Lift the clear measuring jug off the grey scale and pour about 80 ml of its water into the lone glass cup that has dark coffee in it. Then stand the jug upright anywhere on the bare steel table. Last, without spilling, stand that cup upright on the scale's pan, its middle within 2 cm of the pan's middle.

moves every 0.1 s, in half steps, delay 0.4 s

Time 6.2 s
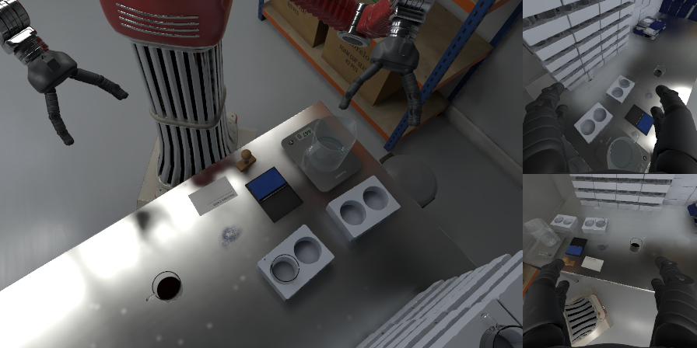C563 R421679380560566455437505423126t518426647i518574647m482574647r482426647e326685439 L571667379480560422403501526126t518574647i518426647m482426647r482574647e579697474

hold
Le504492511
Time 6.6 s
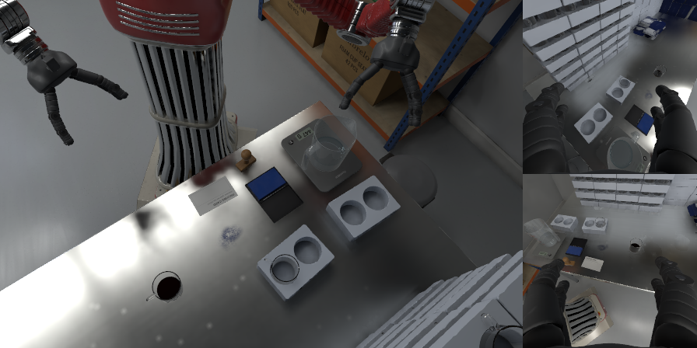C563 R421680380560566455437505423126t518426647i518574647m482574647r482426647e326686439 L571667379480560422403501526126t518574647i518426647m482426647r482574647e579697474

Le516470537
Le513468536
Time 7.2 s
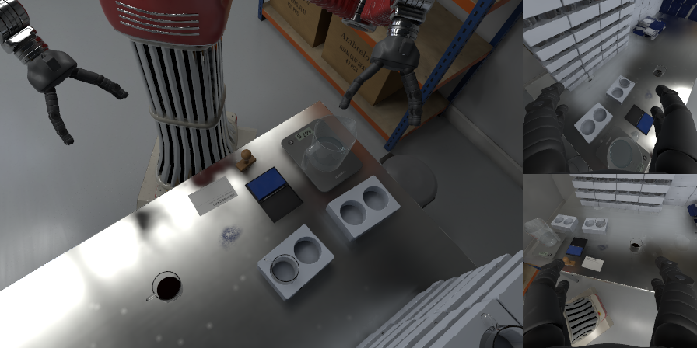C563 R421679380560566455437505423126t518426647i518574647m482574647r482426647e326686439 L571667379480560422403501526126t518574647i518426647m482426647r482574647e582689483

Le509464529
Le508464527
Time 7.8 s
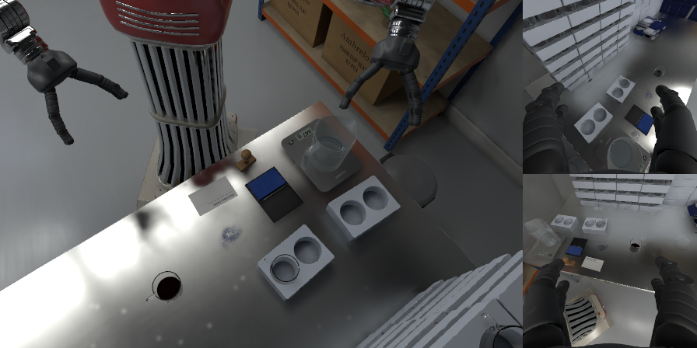C563 R421679380560566455437505423126t518426647i518574647m482574647r482426647e326685439 L571667379480560422403501526126t518574647i518426647m482426647r482574647e586677492

L505552490480504498500
L504578501477494501500
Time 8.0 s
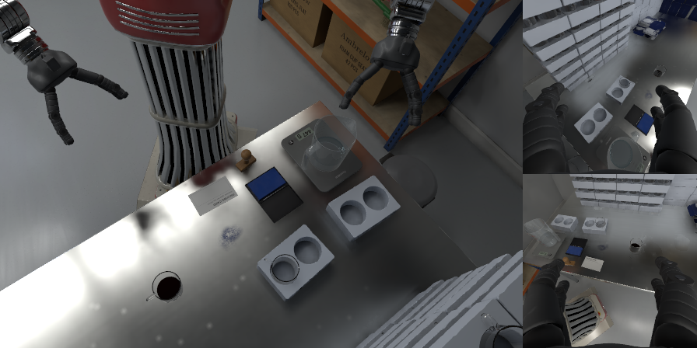C563 R421680380560566455437505423126t518426647i518574647m482574647r482426647e326686439 L571667379480559422404502527126t518574647i518426647m482426647r482574647e586675494

L500588513476486503500
L493584525475482506500
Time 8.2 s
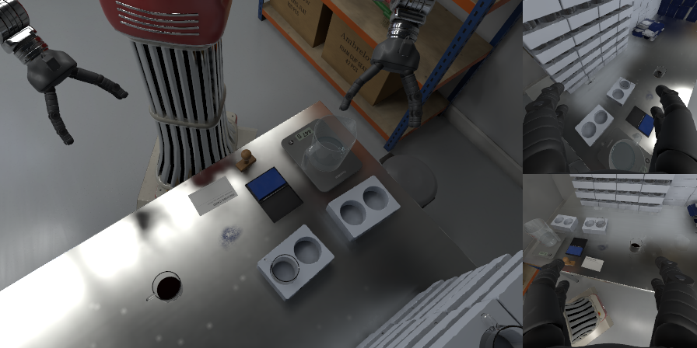C563 R421679380560566455437505423126t518426647i518574647m482574647r482426647e326685439 L571670377478556420404504529126t518574647i518426647m482426647r482574647e584679495

L489576533475478506500
L487564538477476505500
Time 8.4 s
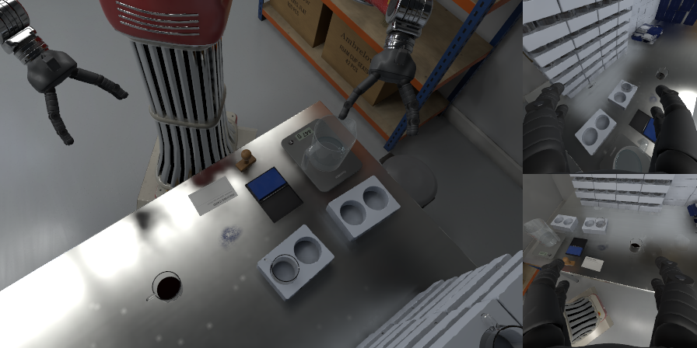C563 R421680380560567455437505423126t518426647i518574647m482574647r482426647e326685439 L572678377479549415404506527126t518574647i518426647m482426647r482574647e578686500

L483554539476476503500
L482542537480478502500
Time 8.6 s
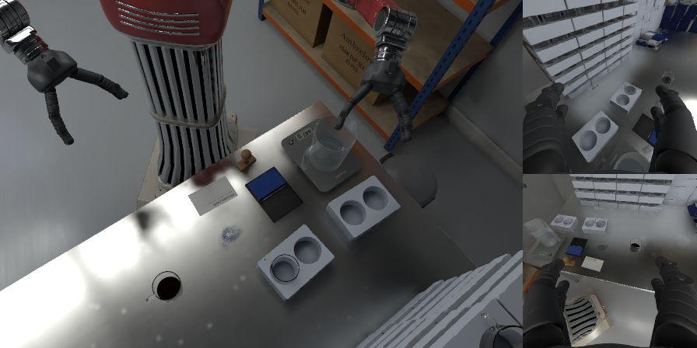C563 R421679380560567455437505423126t518426647i518574647m482574647r482426647e326685439 L571687379484540410402506520126t518574647i518426647m482426647r482574647e568695507

L484532535484480501500e398522536
L488522529487482498500e421510529
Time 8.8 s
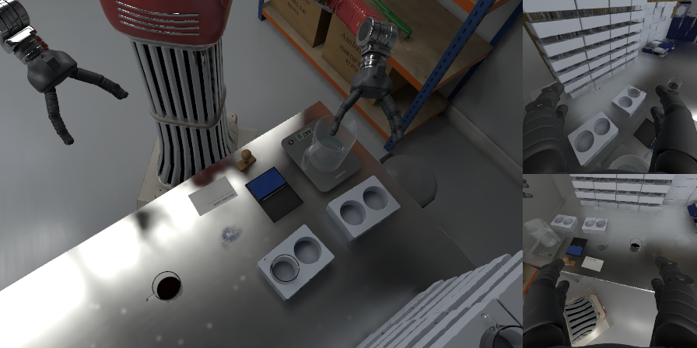C563 R421679380560567455437505423126t518426647i518574647m482574647r482426647e326685439 L570694383492531405401505510126t518574647i518426647m482426647r482574647e554703513

L489518524489486499500e434504523
L489516524491488499500
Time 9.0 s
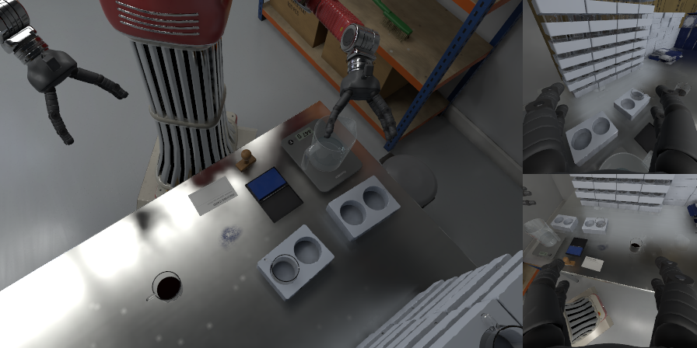C563 R421679380560567455437505423126t518426647i518574647m482574647r482426647e326685439 L568699387500523403400505501126t518574647i518426647m482426647r482574647e541708518

L489514524491486499500
L487514525491486497500
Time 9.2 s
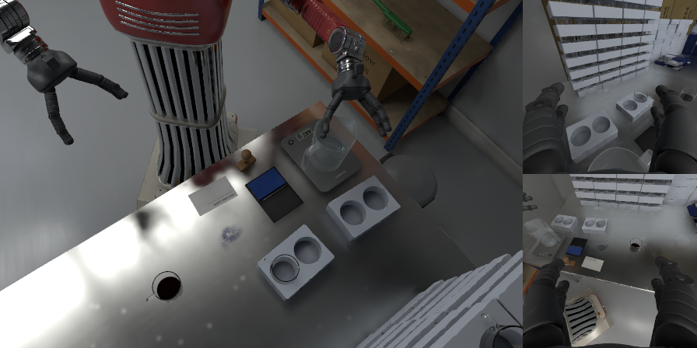C563 R421680380560567455437505423126t518426647i518574647m482574647r482426647e326686439 L567702390507518402400506494126t518574647i518426647m482426647r482574647e531709522

L486514528489486497500
L484516530489484497500
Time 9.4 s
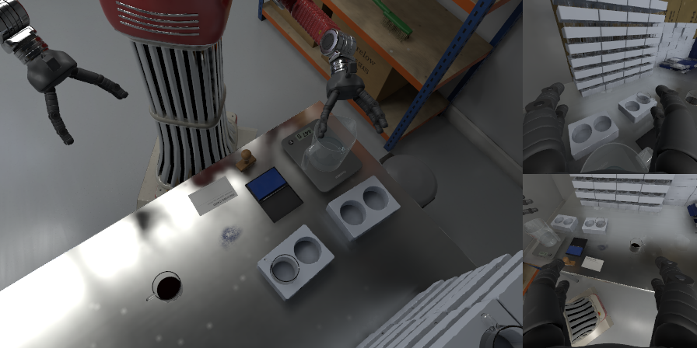C563 R421679380560566455437505423126t518426647i518574647m482574647r482426647e326685439 L566704393512514402401506489126t518574647i518426647m482426647r482574647e525709524

L482516531491484497500
L483516533490482495500
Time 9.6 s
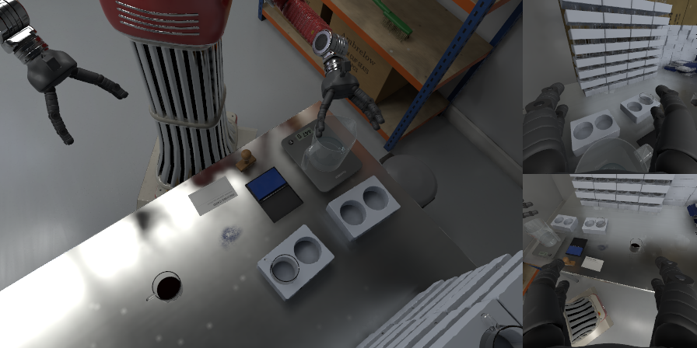C563 R421679380560566455437505423126t518426647i518574647m482574647r482426647e326685439 L565705395518511402402506483126t518574647i518426647m482426647r482574647e518708526

L482518537490480495500e541434552
L480524544492478496500e521448540
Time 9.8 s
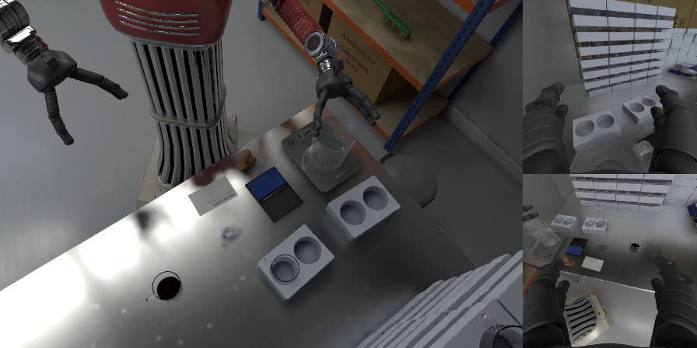C563 R421679380560566455437505423126t518426647i518574647m482574647r482426647e326685439 L563707399524506403403506477126t518574647i518426647m482426647r482574647e513706529

L476522545492476496500e489468524
L473528548497474497500e459480517
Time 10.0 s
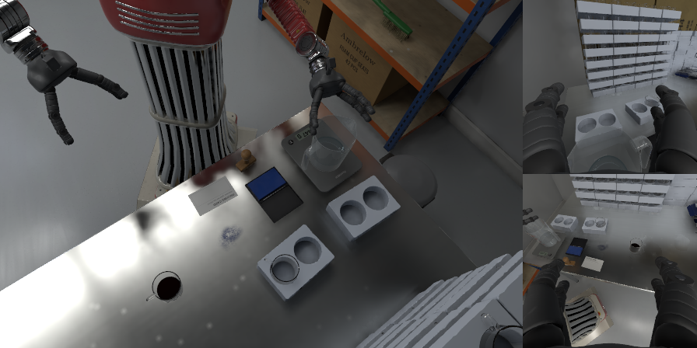C563 R421680380560566455437505423126t518426647i518574647m482574647r482426647e326685439 L561709402530502405405507470126t518574647i518426647m482426647r482574647e514700534

L471540553499474498500e439484513
L470562558506474506500e435486508
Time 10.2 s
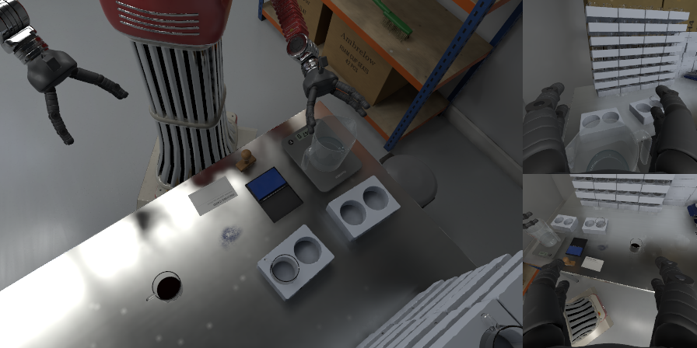C563 R421679380560566455437505423126t518426647i518574647m482574647r482426647e326686439 L560712407538499408408508462126t518574647i518426647m482426647r482574647e516694539

L469582554514476517500e447488504
L474586538518482524500e469494501
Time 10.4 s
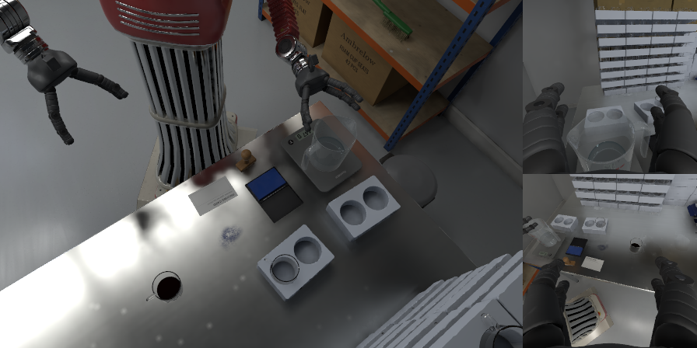C563 R421679380560566455437505423126t518426647i518574647m482574647r482426647e326686439 L557715412547497412412508453126t518574647i518426647m482426647r482574647e512692541

L485580519519492526500e491502497
L494564506515498522500e505508496
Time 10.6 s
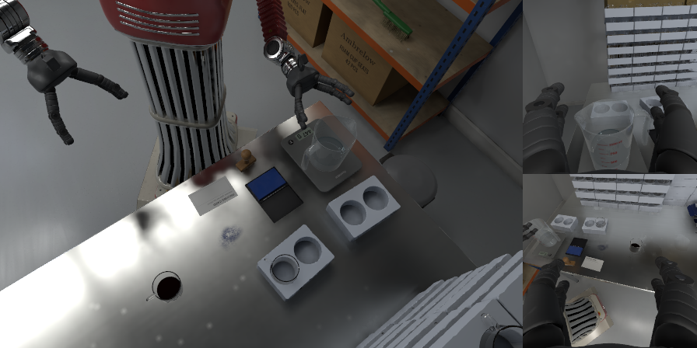C563 R421679380560566455437505423126t518426647i518574647m482574647r482426647e326686439 L554721419556500417417507444126t518574647i518426647m482426647r482574647e505690542

L497548503512500517500
L498532501507500510500
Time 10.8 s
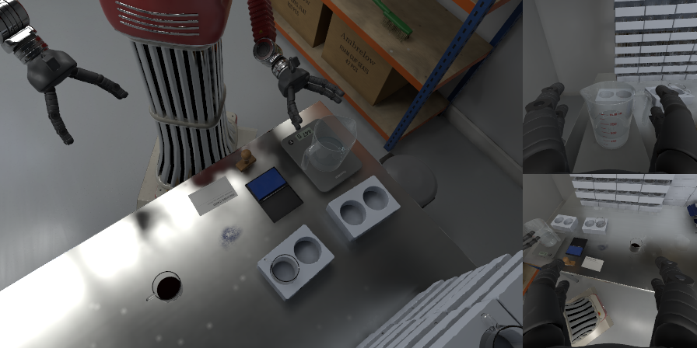C563 R421679380560566455437505423126t518426647i518574647m482574647r482426647e326685439 L551731424561510422421505439126t518574647i518426647m482426647r482574647e501689542

L500518500504500505500
L500508500
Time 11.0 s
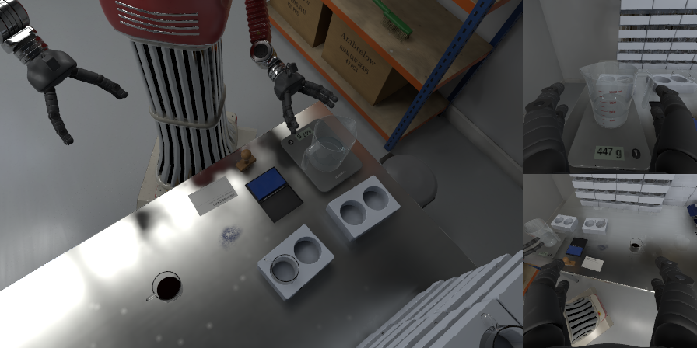C563 R421679380560566455437505423126t518426647i518574647m482574647r482426647e326686439 L550739424561520423421501438126t518574647i518426647m482426647r482574647e502690542

hold
hold
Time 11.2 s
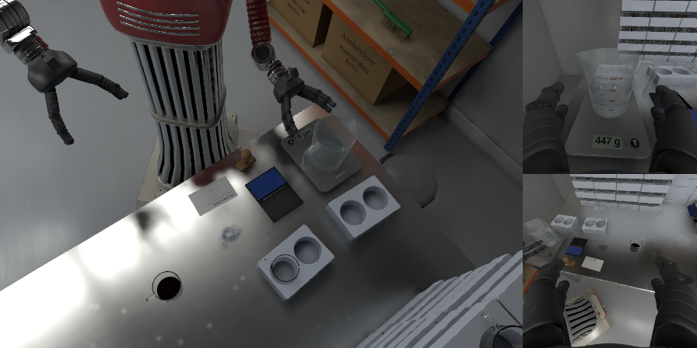C563 R421679380560566455437505423126t518426647i518574647m482574647r482426647e326686439 L550744424560524424421500438126t518574647i518426647m482426647r482574647e501691541

hold
hold
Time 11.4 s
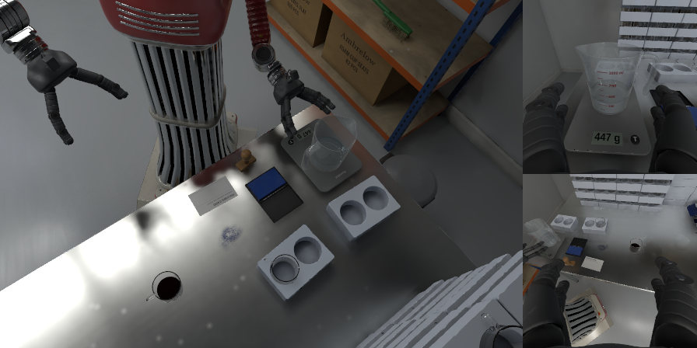C563 R421679380560566455437505423126t518426647i518574647m482574647r482426647e326686439 L550745424560525424421500438126t518574647i518426647m482426647r482574647e501691541

hold
L500496500
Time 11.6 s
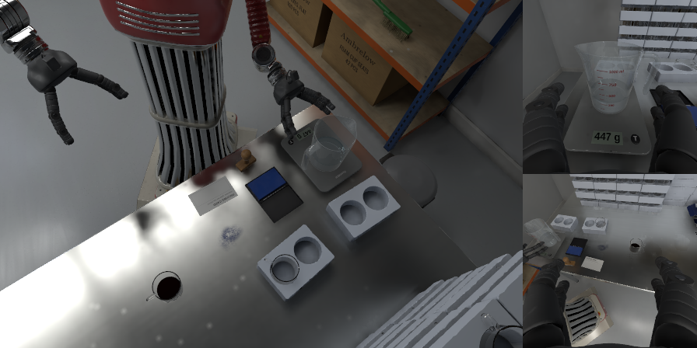C563 R421679380560566455437505423126t518426647i518574647m482574647r482426647e326686439 L550745424560525424421500438126t518574647i518426647m482426647r482574647e501691541

hold
hold
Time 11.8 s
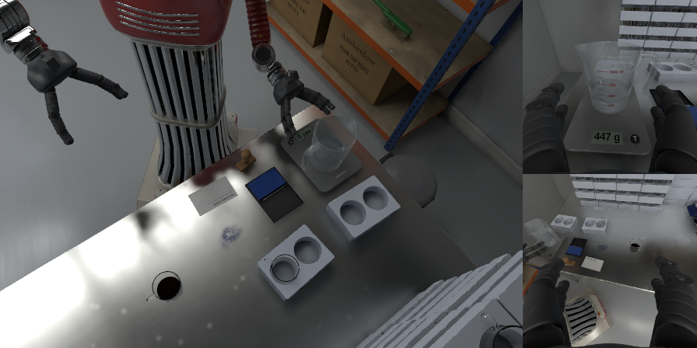C563 R421679380560566455437505423126t518426647i518574647m482574647r482426647e326686439 L550745424560525424421500438126t518574647i518426647m482426647r482574647e501691541

hold
L505500494
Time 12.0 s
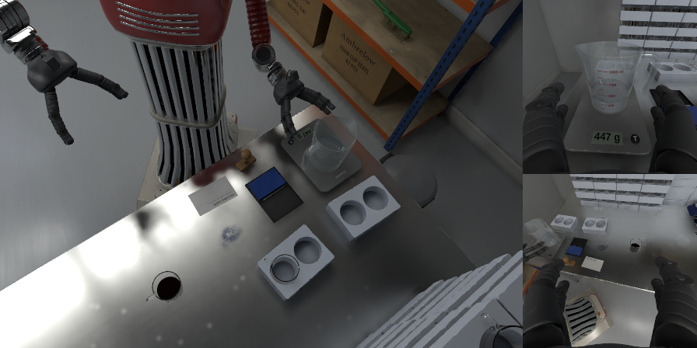C563 R421679380560566455437505423126t518426647i518574647m482574647r482426647e326686439 L550745424560525424421500438126t518574647i518426647m482426647r482574647e501691541

L512502486
L521508473e517528482
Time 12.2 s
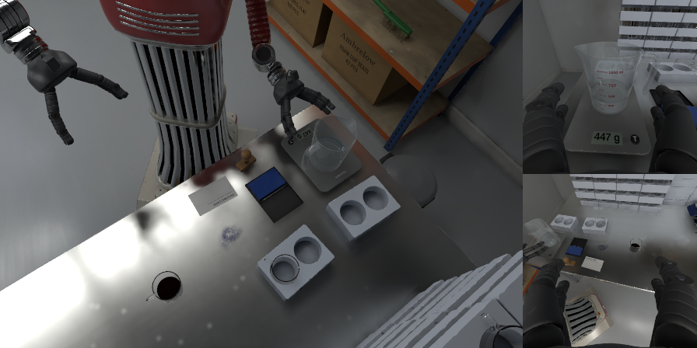C563 R421679380560566455437505423126t518426647i518574647m482574647r482426647e326686439 L550745424560525424421500438126t518574647i518426647m482426647r482574647e501691541

L530512463e547536475
L538516454e555544468
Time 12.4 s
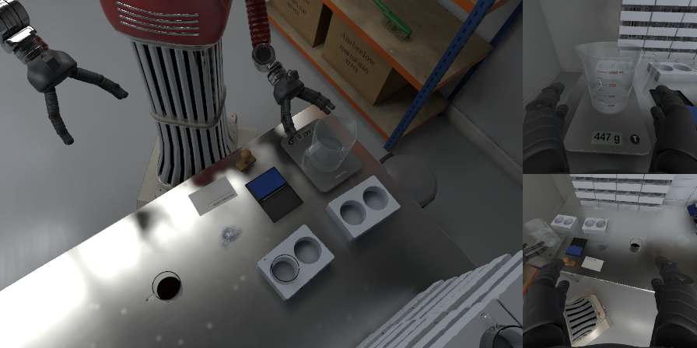C563 R421679380560566455437505423126t518426647i518574647m482574647r482426647e326686439 L550745424560525424421500438126t518574647i518426647m482426647r482574647e501692541

L539516450502500499500e566542464
L532512456e580530468
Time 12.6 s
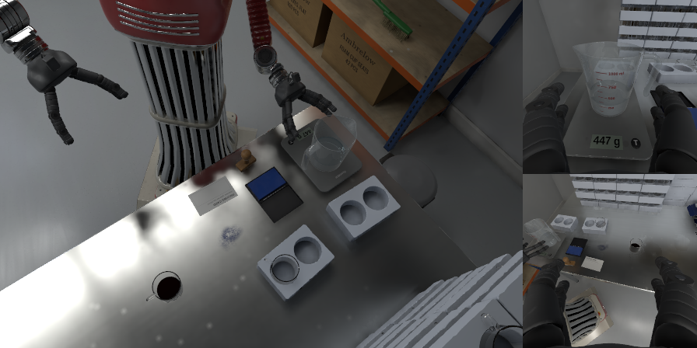C563 R421679380560566455437505423126t518426647i518574647m482574647r482426647e326686439 L552746421559525424421500438126t518574647i518426647m482426647r482574647e503695539

L525510467e581516472
L519508475e564510476
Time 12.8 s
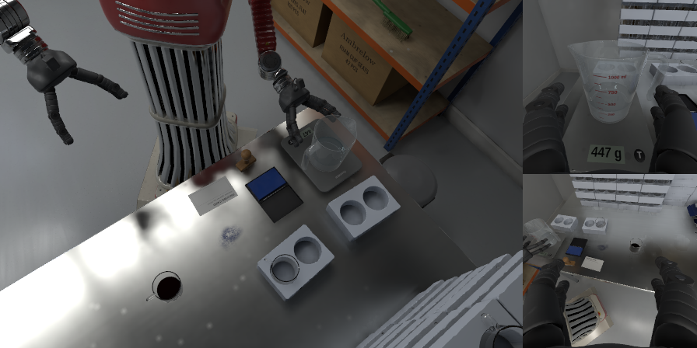C563 R421679380560566455437505423126t518426647i518574647m482574647r482426647e326686439 L556748416559525424421500439126t518574647i518426647m482426647r482574647e509699535

L517506480e548508479
L510504486e529506487
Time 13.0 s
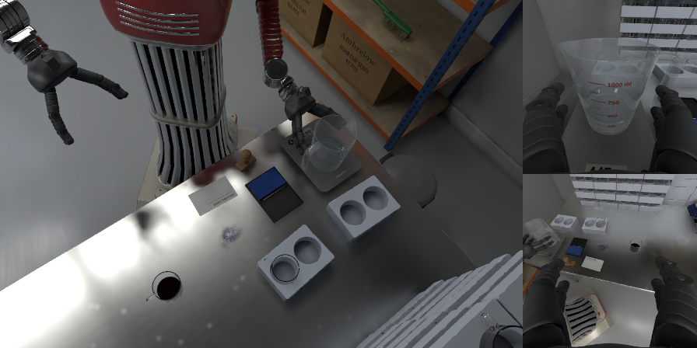C563 R421679380560566455437505423126t518426647i518574647m482574647r482426647e326686439 L560749411560525424421500438126t518574647i518426647m482426647r482574647e517703532

L506500492
hold
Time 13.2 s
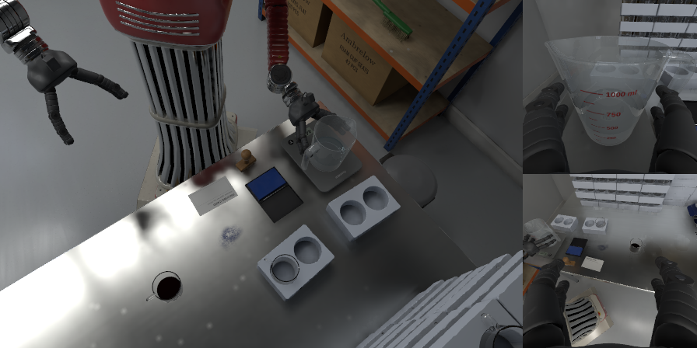C563 R421679380560566455437505423126t518426647i518574647m482574647r482426647e326685439 L562750408560526424421500438126t518574647i518426647m482426647r482574647e525704529

L500498500
hold
